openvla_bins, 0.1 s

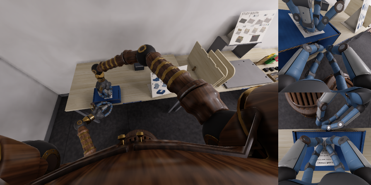R -307 28 899, 4 73 68, -79 -40 47, 21, tips 0 -20 179, 19 0 178, 1 20 179, -20 -1 179. L -289 123 907, 58 -45 68, 53 -43 -73, 18, tips 0 18 179, 18 0 179, 0 -19 179, -19 0 179. Base. Camera 900, 0 -49 -87

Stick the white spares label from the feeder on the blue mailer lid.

129 132 126 128 128 128 34 128 128 128 128 128 128 128 128 128 128 128 128 128 128 128 128 128 128 23 128 128 128 129 128 128 128 128 128 128 128 128 128 128 128
